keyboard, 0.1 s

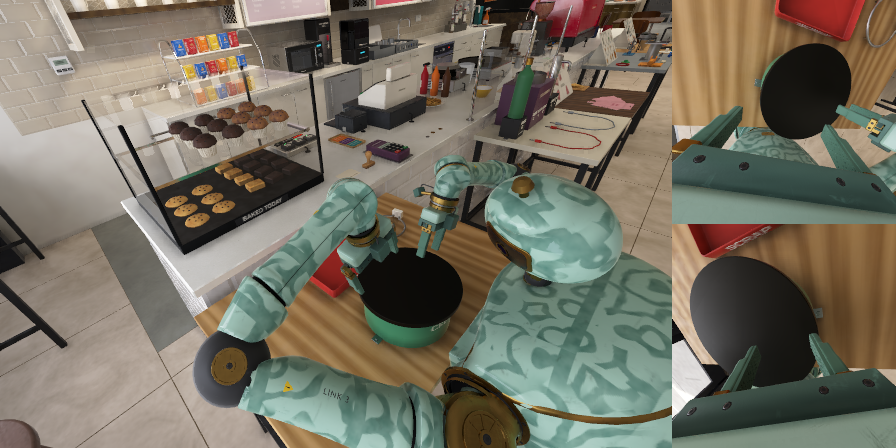R 205 564 626, -23 95 -21, 68 31 66, 69. L 48 472 475, 22 95 22, 68 -31 66, 110. Base. Camera 730, -5 59 80, 100 8 0

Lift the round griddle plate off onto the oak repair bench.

L> f5 x40
